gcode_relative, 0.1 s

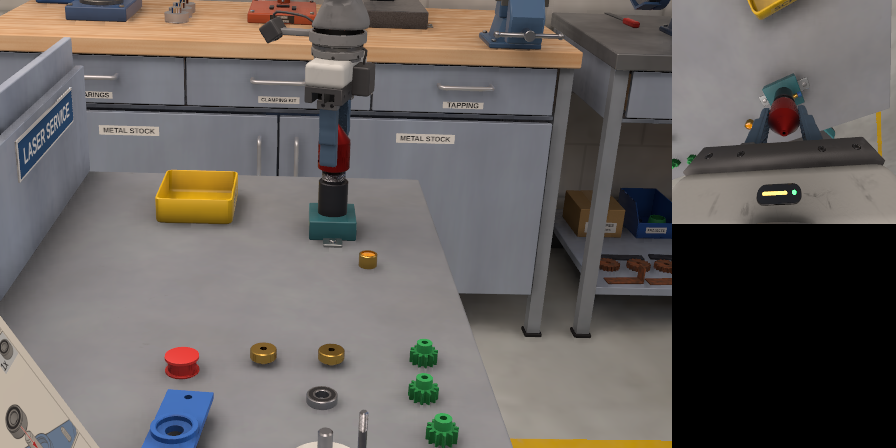R 625 -317 108, -1 0 -100, -66 -75 0, 39. Camera 1102 703 453, -40 -84 -37, -91 42 4

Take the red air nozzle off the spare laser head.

G91 G1 X0.2 Y0.0 Z13.3 A0.0 B0.0 C0.0 S30.3
